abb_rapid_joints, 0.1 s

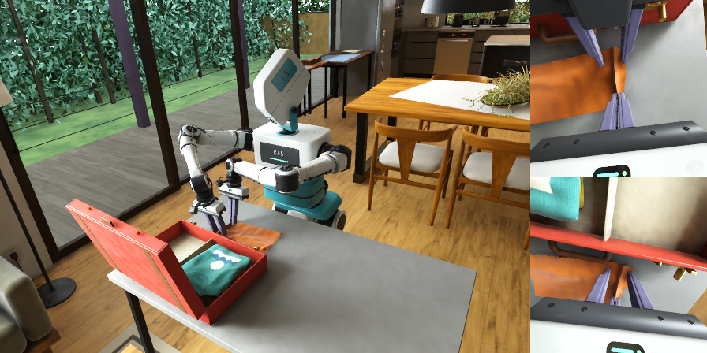R joints 111 24 -121 89 -57 75 50, 447 -118 799, -21 5 -98, 2 -100 -5, 40. L joints 94 -9 -94 95 -98 88 -74, 355 -123 796, 21 0 -98, 3 -100 1, 4. Torso joints 228. Base. Camera 1317 820 1672, -71 -55 -45, -58 81 -7
T_ROB_R: MoveAbsJ [111.0,24.5,-120.6,88.6,-57.2,75.3,49.9], vmax, fine, tool0;
T_ROB_R: g_MoveTo 39.7;
T_ROB_L: MoveAbsJ [94.2,-9.1,-93.8,94.8,-98.0,88.1,-73.8], vmax, fine, tool0;
T_ROB_L: g_MoveTo 4.3;
Set_torso [227.6];
Set_base [0.0,0.0,0.0];

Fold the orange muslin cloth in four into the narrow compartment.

T_ROB_R: MoveAbsJ [111.1,24.6,-120.6,88.6,-57.2,75.4,49.9], vmax, fine, tool0;
T_ROB_L: MoveAbsJ [93.9,-9.2,-94.1,94.6,-98.1,87.9,-73.8], vmax, fine, tool0;
T_ROB_L: g_MoveTo 5.9;
Set_base [-0.2,0.0,0.0];
